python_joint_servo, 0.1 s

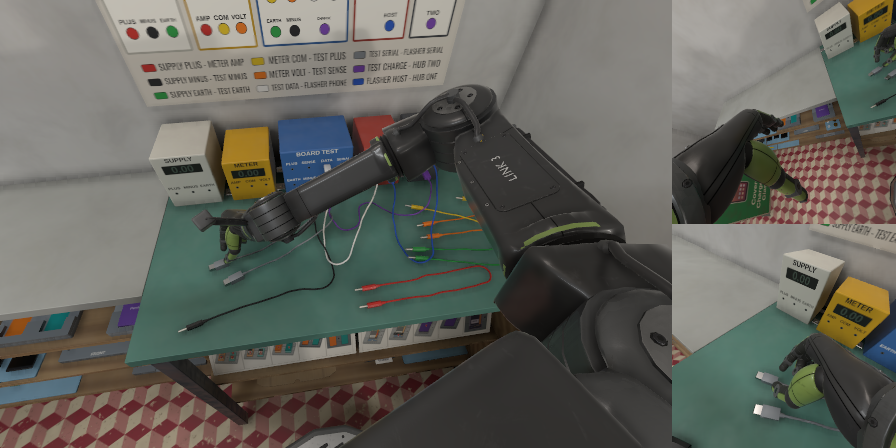R joints 87 29 -116 99 -148 41 -62, 533 -23 38, 3 44 -90, 100 -7 0, 9, tips 16 29 124, 16 63 125, 6 43 73, -10 40 66, -21 39 59. L joints 110 96 -86 142 82 -81 46, 332 327 258, 0 0 -100, -100 0 0, 96, tips 15 12 123, 21 -106 124, 4 -106 125, -13 -107 122, -28 -104 102. Torso joints 459. Base. Head -29 49. Camera 90 -36 574, 57 -32 -76, -49 -87 0
right.servo_j([1.510, 0.512, -2.023, 1.735, -2.584, 0.720, -1.088])
right.gripper.move(0.009)
right.move_thumb(0.016, 0.029, 0.124)
right.move_index(0.016, 0.063, 0.125)
right.move_middle(0.006, 0.043, 0.073)
right.move_ring(-0.010, 0.040, 0.066)
right.move_little(-0.021, 0.039, 0.059)
left.servo_j([1.925, 1.677, -1.493, 2.471, 1.426, -1.414, 0.807])
left.gripper.move(0.096)
left.move_thumb(0.015, 0.012, 0.123)
left.move_index(0.021, -0.106, 0.124)
left.move_middle(0.004, -0.106, 0.125)
left.move_ring(-0.013, -0.107, 0.122)
left.move_little(-0.028, -0.104, 0.102)
torso.move(0.459)
base.move(0.000, 0.000, 0.000)
head.move(-0.510, 0.864)

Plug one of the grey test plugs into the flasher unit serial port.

right.servo_j([1.472, 0.487, -2.021, 1.695, -2.618, 0.699, -1.090])
right.gripper.move(0.014)
right.move_thumb(0.015, 0.026, 0.124)
right.move_index(0.015, 0.067, 0.125)
right.move_middle(0.006, 0.043, 0.074)
left.servo_j([1.926, 1.677, -1.493, 2.472, 1.426, -1.415, 0.808])
base.move(0.000, 0.000, 0.001)
